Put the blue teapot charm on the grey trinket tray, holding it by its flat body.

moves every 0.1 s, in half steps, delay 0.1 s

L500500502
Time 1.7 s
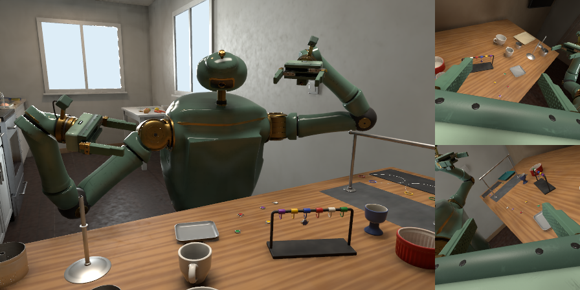C513 R448539431598517506500533405110e394593461 L559504475457534416410494543110e632538522

R500494502e493494505 L500494502
R499482504e483476516 L497484504e501482518
R497468506498500500500e476458525 L497468506498500500500e499468530
R497456506e476444527 L497456510e497458532
R499446504e476436523 L499448506e496450530
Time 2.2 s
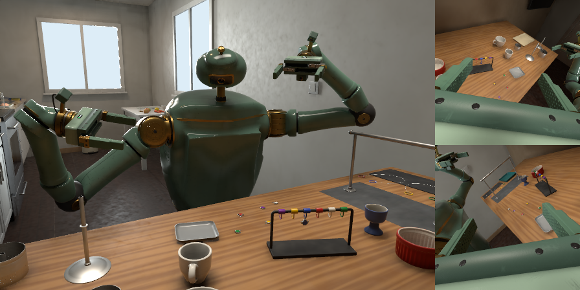C513 R448534431598517506501532405110e391589464 L558499476457533416410494543110e632534525

R500442502e477432519 L500442502e494446525
R500450502e481438517 L500448502e495452521
R500456500e485446516 L498456502e495458519
R500458500e488448514 L500458500e495460519
R500458500e490450515 L500458500e495460517
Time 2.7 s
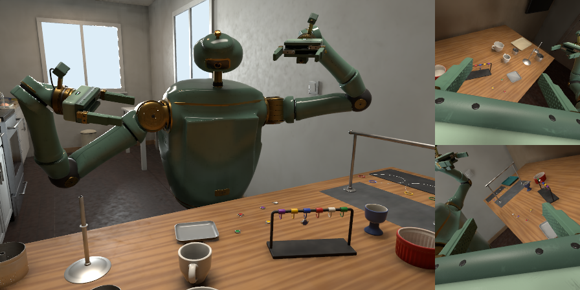C513 R448521432598517506501532405110e386572469 L558486476457533416410494543110e631521532

R500456500e488446514 L500456500e495458517
R500458500e488448512 L500458502e495460517
R500460500e490450513 L502460500e496462516
R500460500e490448513 L502460498e496462516
R500458500500500500500e488444514 L500460498e496460516
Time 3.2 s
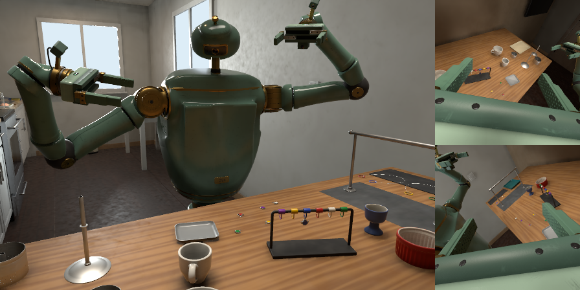C513 R448510431598517506501532405110e383558472 L558475476457533416410494543110e629510536

R500464498e490448515 L500466498e496464516
R500476498e492460515 L500476498502500500500e498472516
R502492498e492478511 L502492498e500486510
hold
L500500498
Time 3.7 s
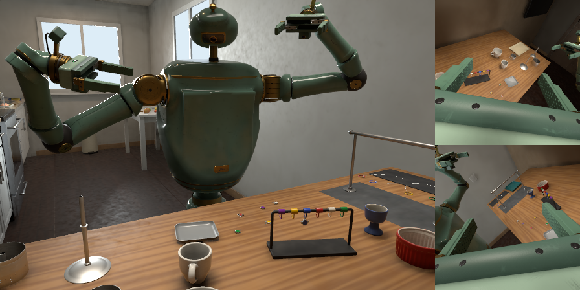C513 R448504431598517506501532405110e380547476 L559469475457534416410494543110e629503540

R498496500500500500500
hold
R500498502
R504498501
R509498497500500498500
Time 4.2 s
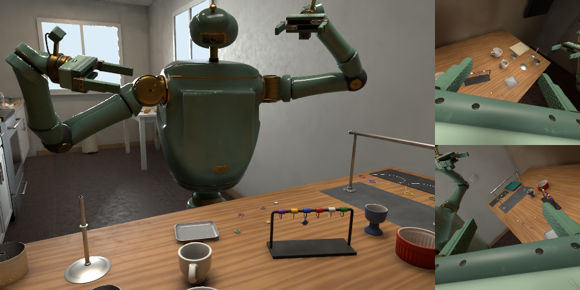C513 R448504431598517506501532405110e380547476 L559469475457534416410494543110e629503540

R517496496499498496500
R527494494495496493500
R536492491493496491500
R544492490496496487500e510502485
R554490490496496485500e513500484
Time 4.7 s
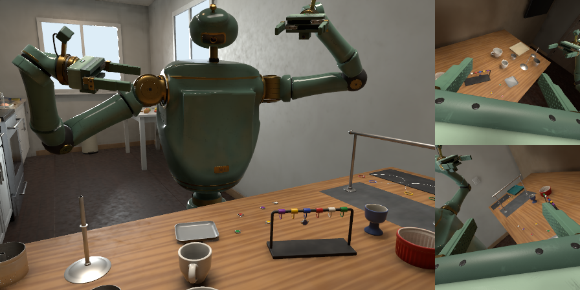C513 R455503429599512509505529404110e382547473 L559469475457534416410494543110e629503540

R562488489494496483500e515500478
R570484490495496481500e518500474
R576484491497496481500e521500471
R582482494497496479500e523498469
R585484497499498478500e525498469
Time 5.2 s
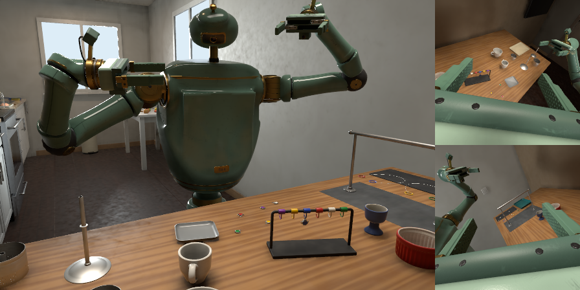C513 R473500426599497513513524404110e386546467 L559469475457534416410494543110e628503540

R589486497503500478500e525496469
R591488500505502481500e527492468
R593492502507502483500e527488468
R591498502508506485500e525484467
R589508501512508488500e523482469
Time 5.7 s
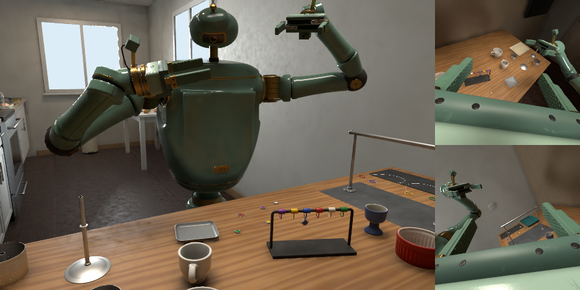C513 R498497426597480513518525405110e393544458 L559469475457534416410494543110e628502540

R585518501513510492500e523480471
R581526500515514496500e523476471
R575538499514516500500e520474473
R567550496513518506500e520470475
R558558493510522512500
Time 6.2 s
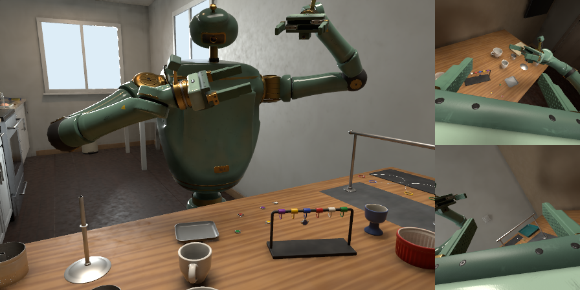C513 R520504426597476500509535407110e400539450 L559469475457534416410494543110e628503540

R550566493510524514500
R538572492507524517500
R526576488505524521500e513466482
R515576484503524523500e510470485
R506576485503524523500e510470487
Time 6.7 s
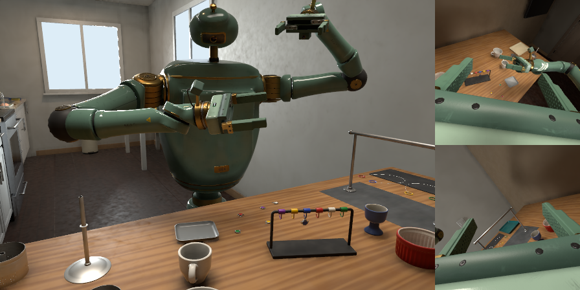C513 R530523423597491478483540410110e404531444 L559469475457534416410494543110e629503540

R496570483501522522500e508468489
R490566484499520522500e505470491
R486558484499518520500e505474493
R484548485497516518500e503478494
R483540489498514516500e505482495
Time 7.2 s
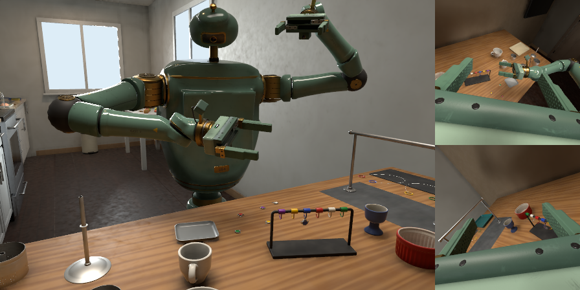C513 R528540419591508460460534415110e406524442 L559469475457534416410494543110e629502540

R487530492498510512500e503484496
R491520495499508508500e503488496
R492512497
R498506500500502502500
hold
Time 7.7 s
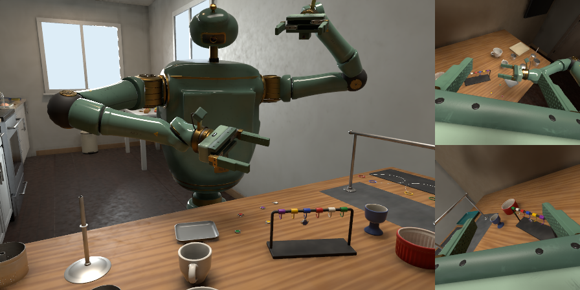C513 R525547417587514453451529418110e407521441 L559469475457534416410494543110e629503540

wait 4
R498498502
hold
R500498502
hold
hold
R510502500499506506493
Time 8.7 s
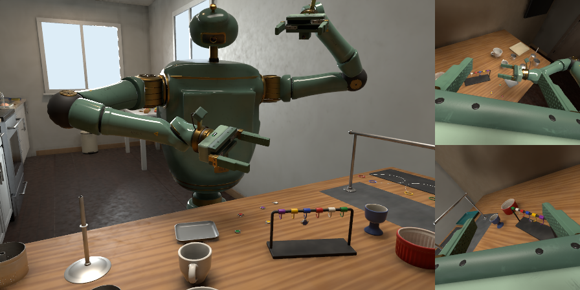C513 R525546417587514453451529418110e407521441 L559469475457534416410494543110e629503540

R520506499499516510480
R531512497496524514500
R535520497495528517488
R535524497495530521500
R535526497495530521487
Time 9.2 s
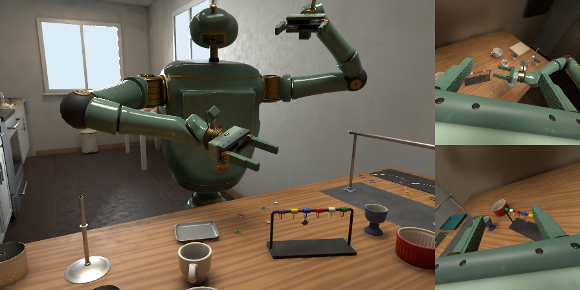C513 R531549416577521440437521425078e419521436 L559469475457534416410494543110e629503540

R533526497495530519500
R531528495495530519488
R529530494493532519500
R527530494493532519487
R525534494495530519500
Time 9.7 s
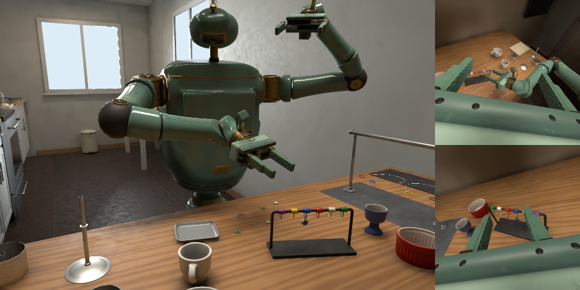C513 R539556415554529421417504445053e443527433 L559469475457534416410494543110e628502540

R521536493495530519488
R520538491495532519500
R518538491495532519496
R512540490495530519500
R508540489493528519500
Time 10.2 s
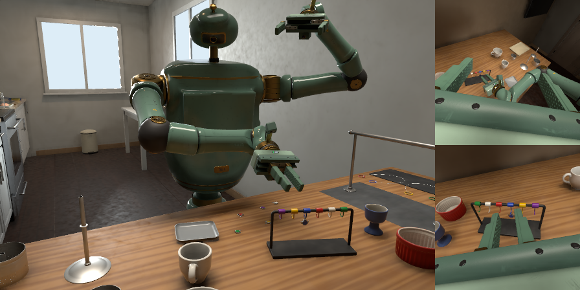C513 R546565412524531408406485470024e464538440 L559469475457534416410494543110e628502540

R504536488493526517500
R501532490496522514500e544516531
R500528490499514508500
R500522490499508504500
R499514494
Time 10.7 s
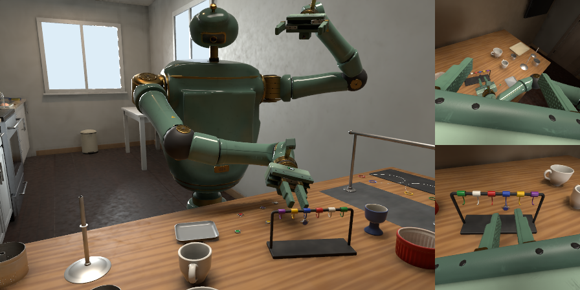C513 R547574409501528404405472491024e477544448 L559469475457534416410494543110e628502540

hold
hold
hold
R503504480498500502500
R506508462497500504500
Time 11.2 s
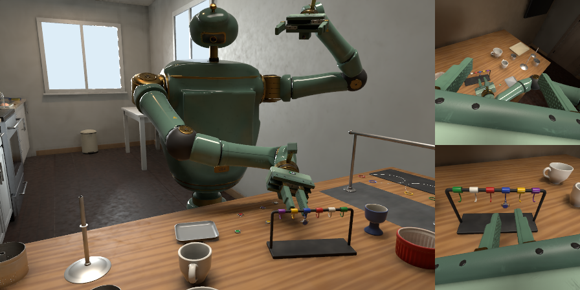C513 R547576408499528404405471492024e478545449 L559469475457534416410494543110e629502540

R504508458497498504500
R501506468
R499504478
R500502486
hold
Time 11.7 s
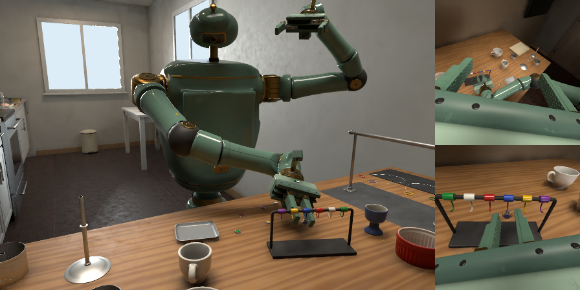C513 R548578399499527404405469492024e479542448 L559469475457534416410494543110e629502540

R498500498
hold
R500498500500500500496
hold
R500500502500500500496
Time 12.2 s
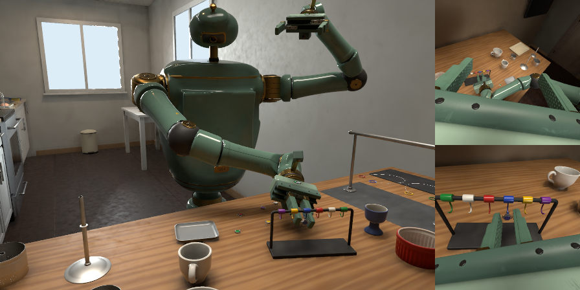C513 R548578398499527404405469492020e479541448 L559469475457534416410494543110e629502540

hold
R498500500500500500496
hold
hold
R500498502
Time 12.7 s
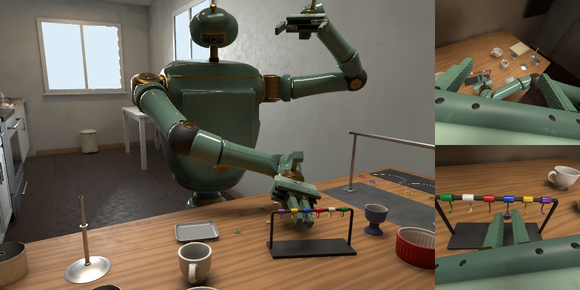C513 R548578399499527404405469492015e479541448 L559469475457534416410494543110e629502540

R500498502500500500506
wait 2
R499498504
R499496506
R499496508
R497496508
R497494508
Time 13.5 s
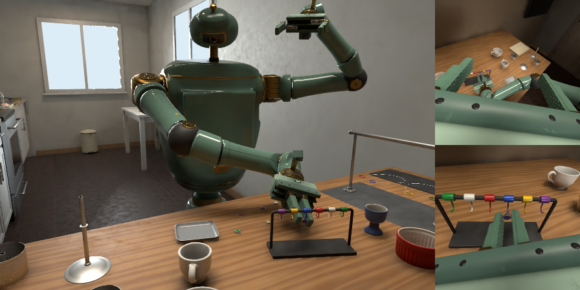C513 R548578400499527404405469492015e479542448 L559469475457534416410494543110e629502540

R499494508
R499492508
R499490508
R499488508502500498500
R500486512508500499500
